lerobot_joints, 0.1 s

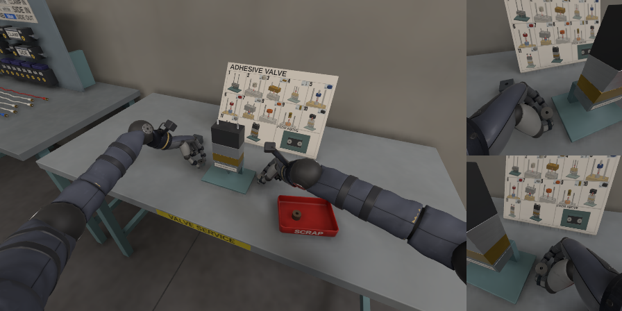R joints 72 16 -87 78 -141 45 -83, 658 76 28, 7 57 -82, 99 -12 0, 12, tips 15 26 124, 16 63 125, 7 44 67, -10 41 60, -21 40 54. L joints 48 39 -30 60 84 -62 -1, 675 300 27, -7 -57 -82, -99 12 0, 12, tips 15 -26 124, 16 -63 125, 7 -44 68, -10 -40 60, -21 -40 55. Torso joints 614. Base. Head 16 39. Camera 134 24 536, 75 22 -63, 28 -96 0
{"right_j1.pos": 71.7, "right_j2.pos": 16.4, "right_j3.pos": -86.7, "right_j4.pos": 78.0, "right_j5.pos": -140.8, "right_j6.pos": 45.0, "right_j7.pos": -83.4, "right_grip.pos": 13, "right_thumb_x.pos": 14.9, "right_thumb_y.pos": 26.1, "right_thumb_z.pos": 124.0, "right_index_x.pos": 16.1, "right_index_y.pos": 62.9, "right_index_z.pos": 125.1, "right_middle_x.pos": 6.8, "right_middle_y.pos": 43.9, "right_middle_z.pos": 67.3, "right_ring_x.pos": -9.7, "right_ring_y.pos": 40.5, "right_ring_z.pos": 59.8, "right_little_x.pos": -20.7, "right_little_y.pos": 40.2, "right_little_z.pos": 54.2, "left_j1.pos": 48.3, "left_j2.pos": 39.3, "left_j3.pos": -29.7, "left_j4.pos": 60.0, "left_j5.pos": 83.9, "left_j6.pos": -62.4, "left_j7.pos": -0.9, "left_grip.pos": 13, "left_thumb_x.pos": 15.1, "left_thumb_y.pos": -25.9, "left_thumb_z.pos": 124.0, "left_index_x.pos": 16.0, "left_index_y.pos": -62.7, "left_index_z.pos": 125.0, "left_middle_x.pos": 6.7, "left_middle_y.pos": -43.5, "left_middle_z.pos": 67.6, "left_ring_x.pos": -9.9, "left_ring_y.pos": -39.9, "left_ring_z.pos": 60.2, "left_little_x.pos": -21.3, "left_little_y.pos": -39.8, "left_little_z.pos": 54.7, "t1.pos": 613.8, "forward.pos": 0.0, "left.pos": 0.0, "turn_left.pos": 0.0, "pan.pos": 16.1, "tilt.pos": 39.0}

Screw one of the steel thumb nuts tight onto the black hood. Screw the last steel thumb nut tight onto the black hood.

{"right_j1.pos": 75.7, "right_j2.pos": 17.2, "right_j3.pos": -85.4, "right_j4.pos": 81.0, "right_j5.pos": -136.8, "right_j6.pos": 48.8, "right_j7.pos": -84.4, "right_grip.pos": 0, "right_thumb_x.pos": 16.2, "right_thumb_y.pos": 40.2, "right_thumb_z.pos": 120.3, "right_index_x.pos": 17.8, "right_index_y.pos": 49.4, "right_index_z.pos": 120.9, "right_middle_x.pos": 6.8, "right_middle_y.pos": 43.9, "right_middle_z.pos": 64.3, "right_ring_x.pos": -9.7, "right_ring_y.pos": 41.5, "right_ring_z.pos": 56.8, "right_little_x.pos": -20.7, "right_little_y.pos": 40.2, "right_little_z.pos": 52.2, "left_j1.pos": 51.0, "left_j2.pos": 41.0, "left_j3.pos": -29.6, "left_j4.pos": 64.0, "left_j5.pos": 83.1, "left_j6.pos": -65.7, "left_j7.pos": 4.0, "left_grip.pos": 0, "left_thumb_x.pos": 16.2, "left_thumb_y.pos": -40.1, "left_thumb_z.pos": 120.3, "left_index_x.pos": 17.8, "left_index_y.pos": -49.4, "left_index_z.pos": 120.8, "left_middle_x.pos": 6.7, "left_middle_y.pos": -43.5, "left_middle_z.pos": 65.2, "left_ring_x.pos": -10.0, "left_ring_y.pos": -40.9, "left_ring_z.pos": 58.0, "left_little_x.pos": -20.9, "left_little_y.pos": -39.8, "left_little_z.pos": 53.3, "t1.pos": 614.1, "forward.pos": 0.0, "left.pos": 0.0, "turn_left.pos": 0.0, "pan.pos": 16.1, "tilt.pos": 39.0}
